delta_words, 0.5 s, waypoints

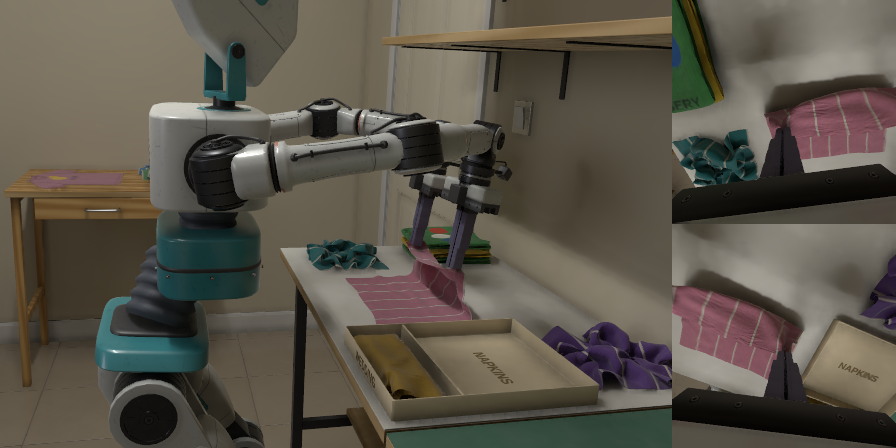R 261 388 1337, -15 99 -4, 46 4 -89, 2. L 211 407 1577, -16 99 -4, 22 0 -97, 2. Base. Camera 513, 1 23 97, 100 -5 0

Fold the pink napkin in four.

R left 38 down 18 near 7 tipnear 2 tipleft 9 close 2 L left 35 down 8 near 6 tipnear 2 tipleft 9 close 2 B500500500
